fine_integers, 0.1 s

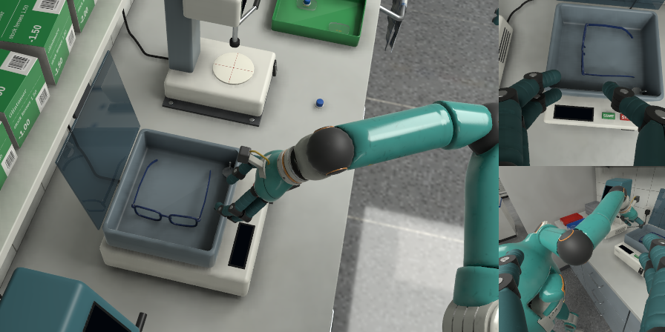R 342 -94 496, -30 93 -22, 95 29 -8, 126, tips 0 -75 146, 12 74 147, -12 74 147. L 459 428 257, 43 47 -77, 73 -68 0, 45, tips 0 32 146, 12 -31 147, -12 -31 147. Camera -11 750 1229, 43 -33 -84, -54 -84 5
34218,-9351,49649,-11600,-14653,-8272,12610,0,-7488,14559,1151,7362,14674,-1151,7362,14674,45857,42765,25716,-25010,-10901,-8915,4521,0,3174,14569,1151,-3063,14679,-1152,-3051,14695

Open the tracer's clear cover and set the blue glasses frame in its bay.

34231,-9337,49583,-11614,-14645,-8271,12610,0,-7487,14559,1152,7360,14675,-1151,7360,14675,44297,41130,27211,-25052,-10901,-8847,4567,0,3222,14564,1152,-3151,14638,-1151,-3093,14653
